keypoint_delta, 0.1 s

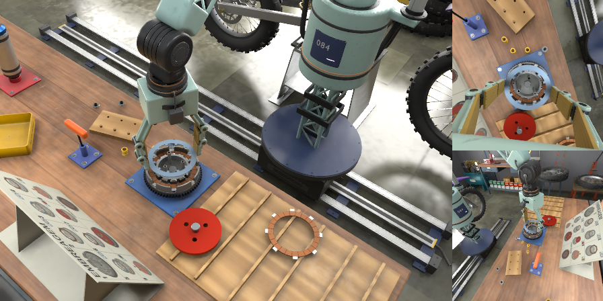R -91 851 732, 1 100 0, 92 0 39, 128. Base. Camera 960, 4 75 66, 100 -6 0

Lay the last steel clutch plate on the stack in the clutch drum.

R501500499504499502494500498 B500500500
